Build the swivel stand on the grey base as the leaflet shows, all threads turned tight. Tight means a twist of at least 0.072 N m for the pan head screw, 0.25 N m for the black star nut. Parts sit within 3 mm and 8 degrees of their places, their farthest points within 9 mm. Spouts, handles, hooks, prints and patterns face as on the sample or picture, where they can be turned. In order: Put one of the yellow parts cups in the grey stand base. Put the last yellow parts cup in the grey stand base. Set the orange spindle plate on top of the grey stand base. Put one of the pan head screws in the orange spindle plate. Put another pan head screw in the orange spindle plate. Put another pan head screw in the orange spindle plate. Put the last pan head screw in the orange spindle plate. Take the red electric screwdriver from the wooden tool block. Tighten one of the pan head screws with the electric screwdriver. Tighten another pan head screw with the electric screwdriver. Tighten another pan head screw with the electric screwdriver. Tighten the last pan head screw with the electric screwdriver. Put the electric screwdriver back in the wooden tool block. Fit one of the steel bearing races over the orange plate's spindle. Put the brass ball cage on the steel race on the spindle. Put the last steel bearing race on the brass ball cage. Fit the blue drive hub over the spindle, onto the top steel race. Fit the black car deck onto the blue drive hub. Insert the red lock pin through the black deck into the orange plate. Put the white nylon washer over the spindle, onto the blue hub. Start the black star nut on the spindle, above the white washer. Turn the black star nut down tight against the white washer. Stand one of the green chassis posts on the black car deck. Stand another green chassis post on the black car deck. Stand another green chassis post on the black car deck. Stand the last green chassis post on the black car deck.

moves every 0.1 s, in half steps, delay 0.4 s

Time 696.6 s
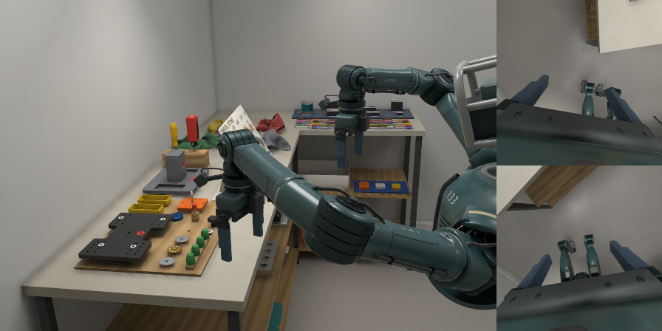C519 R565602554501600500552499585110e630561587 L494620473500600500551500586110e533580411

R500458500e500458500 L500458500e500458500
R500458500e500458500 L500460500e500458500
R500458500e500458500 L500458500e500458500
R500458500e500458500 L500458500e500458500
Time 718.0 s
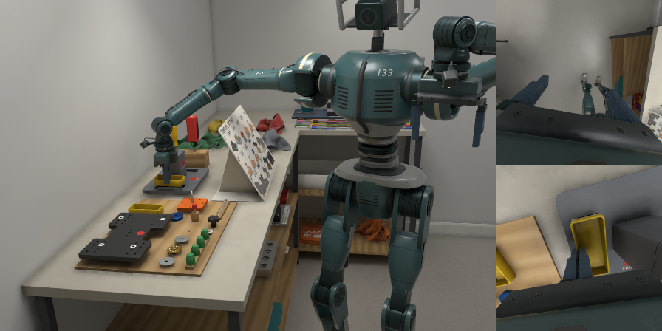C519 R418657670497600509517491598002e479568693 L601574490500600500417500556110e666532526

R502508499482500495500
R499512503482500495500
R497518505486500494500
R497516503
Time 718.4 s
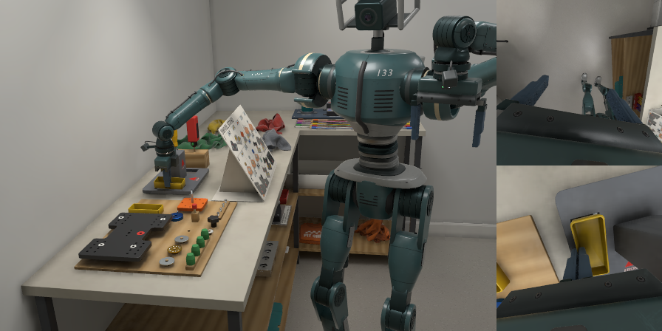C519 R418660669496599513516488598002e478568692 L601574490500600500417500556110e666532526

hold
hold
hold
R496508501500500500512
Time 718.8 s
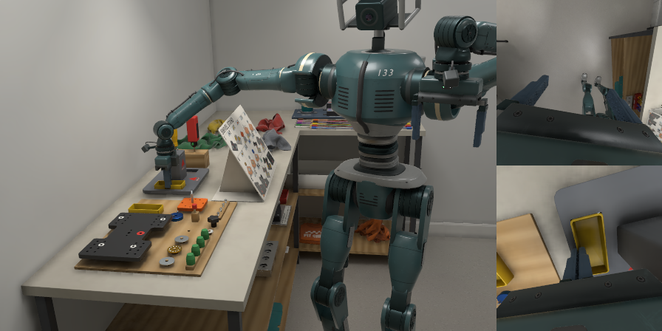C519 R419661670499600501516499599002e479569693 L602574490500600500417500556110e666532526

hold
hold
hold
hold
hold
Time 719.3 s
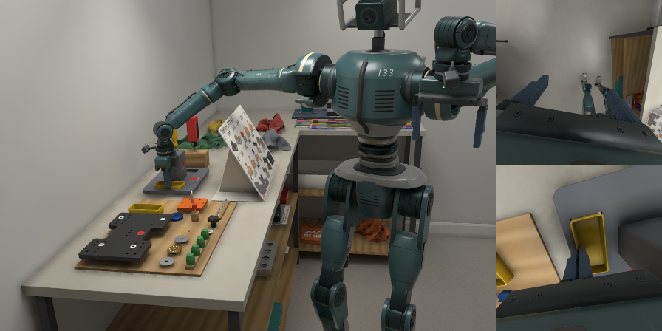C519 R419662670499600500516500599002e479569693 L602574490500600500417500556110e666532526

hold
R500488500
R500472500500500500512
R501450496
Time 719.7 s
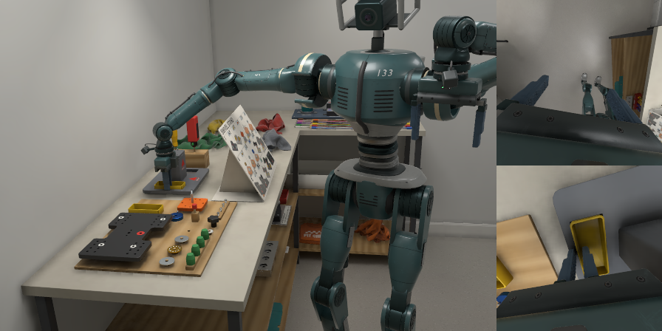C519 R418663670499600500516500599014e479569692 L601574490500600500417500556110e666532526

R499438484
R491456451500502500500
R486484414
R481500395
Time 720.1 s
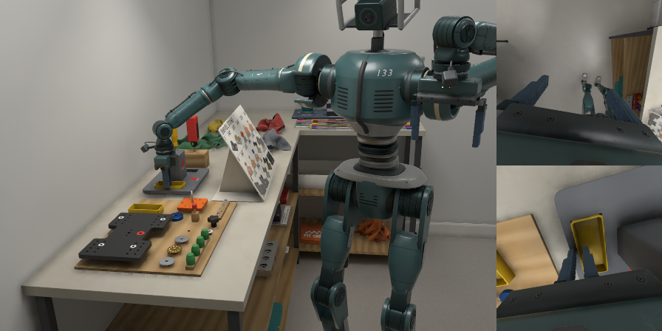C519 R418660670499600500516500599016e479568694 L601574490500600500417500556110e666532526

R481504393
R483504394
R484504396e478508410
R485508412498502501500e482508416
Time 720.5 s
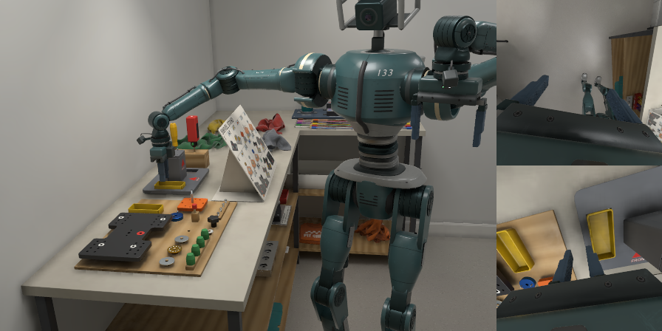C519 R416651660499600500517500599026e478568691 L601574490500600500417500556110e666532526

R487510433
R495516464
R499522490
hold
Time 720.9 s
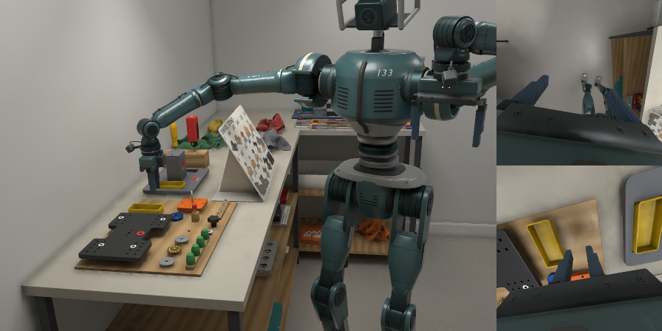C519 R412652637500600500517500599026e472570673 L601574490500600500417500556110e666532526

R500506500
R500500500
hold
hold
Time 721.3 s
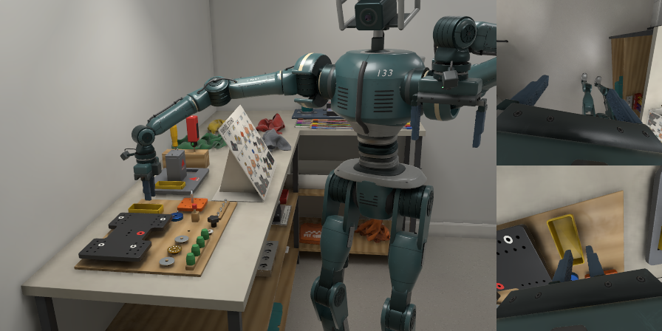C519 R411655628500600500518500598026e471572663 L601574490500600500417500556110e666532526

hold
R489500504502500499490
R481504506502498499500
R487520504
R496534501
R500534500
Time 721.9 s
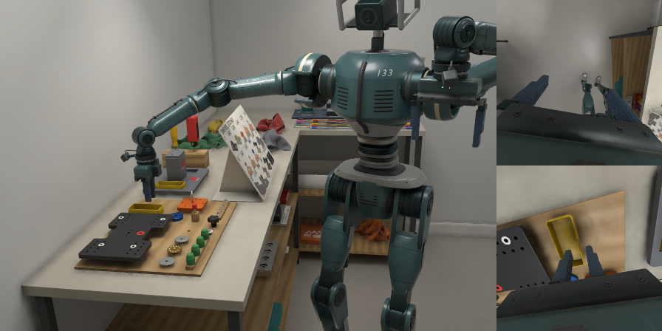C519 R411656628499600500518501598026e471573663 L601574490500600500417500556110e666532526

R500524500
hold
R500502500
hold
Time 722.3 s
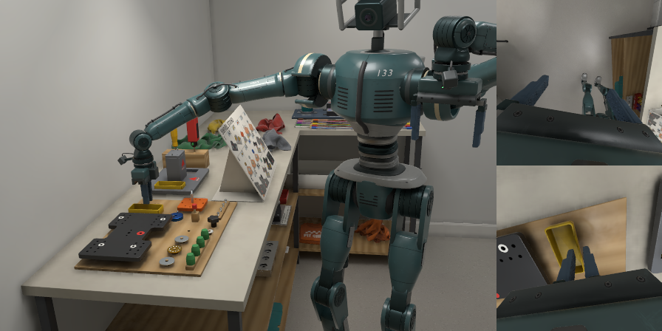C519 R408660629500600501517500599016e471577658 L601574490500600500417500556110e666532526

R500500500500500500484
hold
hold
hold
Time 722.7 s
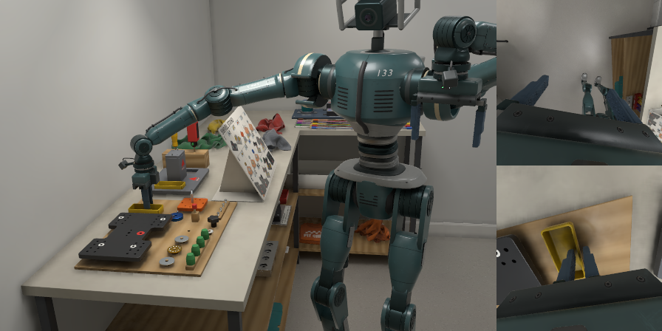C519 R408663628500600500517500599016e471579656 L601574490500600500417500556110e666532526

hold
hold
R500488500
R501474502
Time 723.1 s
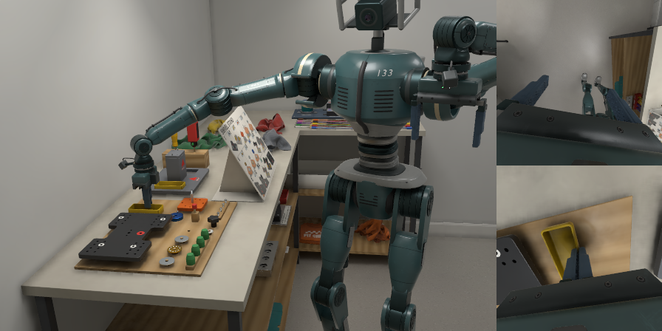C519 R408663628500600500517500599002e471579656 L601574490500600500417500556110e666532526

R502448506
R506430511
R517424534
R531432559
R538436574
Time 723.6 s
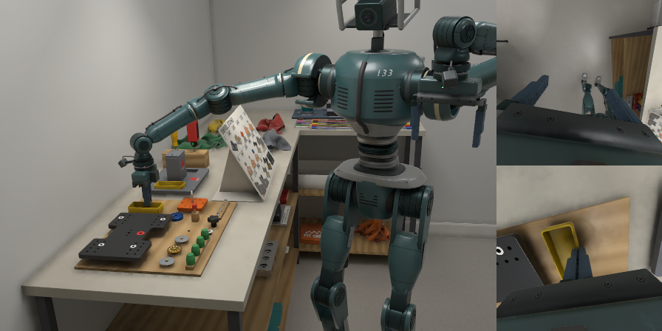C519 R408660629500600500517500599002e471577658 L601574490500600500417500556110e666532526

R539438576
R537440578
R533442580
R531444585
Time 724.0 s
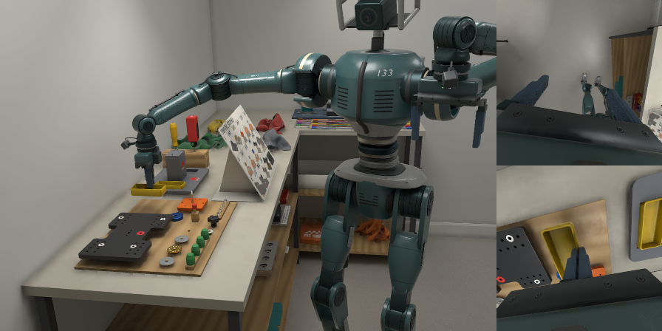C519 R412645636499600500517500599002e472568674 L601574490500600501417500556110e666532525

R530446587
R526454590e546516561
R523460593e547522555
R519464595
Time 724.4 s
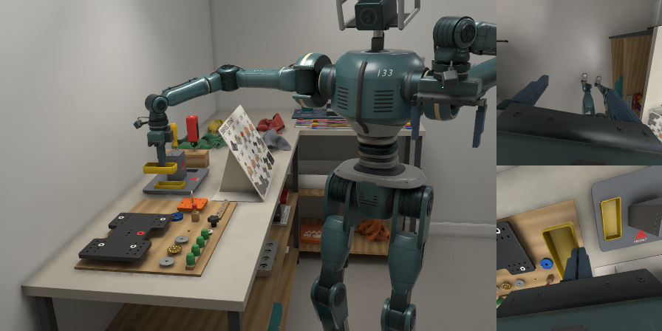C519 R420632653499600500517500599002e480565696 L601574490500600501417500556110e666532526

R516464598
R512466599
R508466598
R502464598e520504517
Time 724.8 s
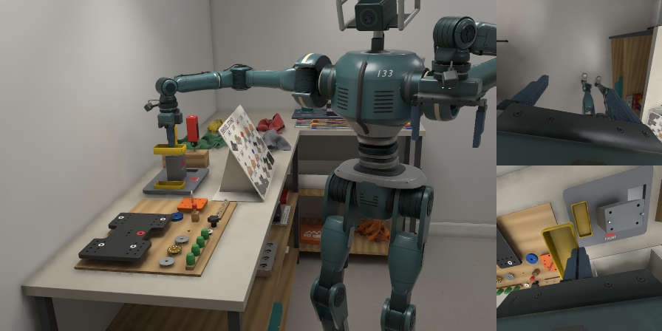C519 R426621672499600500517500599002e491569710 L601574490500600501417500556110e666533526

R498464599e514504510
R495466598e509490508
R493470597e504474505
R488488590e497480499
